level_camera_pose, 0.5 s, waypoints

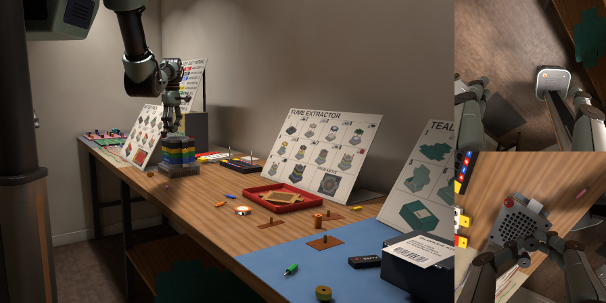R -213 159 1393, 0 100 0, -39 0 -92, 16, tips 0 -17 145, 12 14 146, -12 19 147. L -759 129 1278, 0 100 0, 99 0 -14, 126, tips 0 75 145, 12 -74 147, -12 -74 147. Base. Camera 350, 0 18 98, 100 0 0
R447540598500600500461500408016t500500500i500500500m500500500 L310532569500600500599500486126t500500500i500500500m500500500 B500500500

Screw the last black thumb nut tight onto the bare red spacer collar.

R462538600500600500461500408001t500506498i500496499m500491497 L310532570500600500599500486126
